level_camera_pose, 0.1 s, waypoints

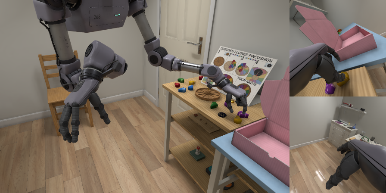R -154 312 424, 21 93 -29, -61 -10 -79, 96, tips 15 -12 123, 26 105 124, 5 106 125, -16 106 122, -40 102 103. L 457 492 801, 20 94 -28, -64 34 69, 29, tips 15 -16 124, 23 -77 125, 5 -44 74, -11 -40 66, -27 -38 60. Base. Camera 566, -1 45 89, 100 1 0
R462578356521593471439490421096t500500500i500500500m500500500r500500500l500500500 L614623450520594472436534569029t500500500i500500500m500500500r500500500l500500500 B500500500

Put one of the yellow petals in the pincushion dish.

R461578356 L615624451531594484438533571029t500501500i500501500
